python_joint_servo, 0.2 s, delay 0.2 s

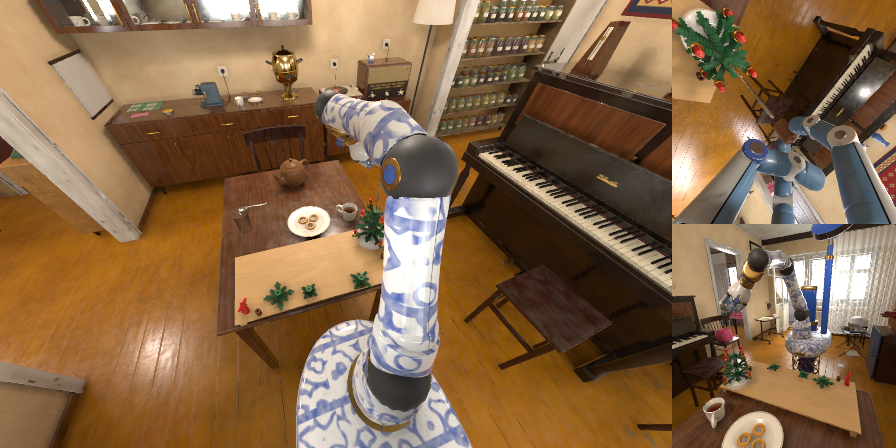R joints 25 25 30 79 -54 84 100, 553 -197 390, 2 -66 -75, 3 -75 66, 24, tips 0 29 103, 14 7 146, -14 6 146. Torso joints 513. Base. Head -18 47. Camera 16 127 778, 65 -21 -73, -31 -95 0
arm.servo_j([0.429, 0.435, 0.523, 1.382, -0.939, 1.466, 1.738])
arm.gripper.move(0.024)
arm.move_thumb(0.000, 0.029, 0.103)
arm.move_index(0.014, 0.007, 0.146)
arm.move_middle(-0.014, 0.006, 0.146)
torso.move(0.513)
base.move(0.000, 0.000, 0.000)
head.move(-0.313, 0.820)

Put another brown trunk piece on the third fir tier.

arm.servo_j([0.430, 0.439, 0.513, 1.434, -0.944, 1.424, 1.777])
arm.gripper.move(0.009)
arm.move_index(0.004, 0.004, 0.141)
arm.move_middle(-0.004, 0.005, 0.142)
